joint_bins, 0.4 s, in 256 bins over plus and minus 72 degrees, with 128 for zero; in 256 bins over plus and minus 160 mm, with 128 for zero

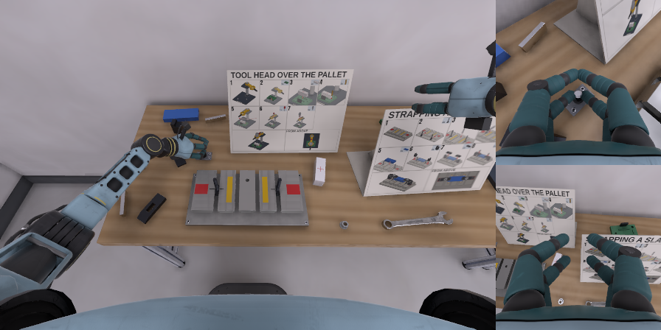R joints -28 71 41 127 66 -62 111, 498 -390 1187, 76 7 -64, 9 -100 0, 24, tips 19 -20 131, 19 20 131, -19 20 131, -19 -20 131. L joints 29 27 -37 62 78 -37 37, 619 165 865, 54 -54 -64, -71 -71 0, 0, tips 18 5 130, 19 -6 130, -19 -12 131, -19 11 131. Torso joints 818. Base. Head 0 57. Camera 123 -1 1505, 54 0 -84, 0 -100 0

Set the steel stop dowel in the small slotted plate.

128 128 128 128 128 128 128 54 128 128 128 128 128 128 128 128 128 128 128 128 128 130 128 133 126 127 133 0 128 131 128 128 124 129 128 125 129 128 131 129 128 128 128 128 128 128
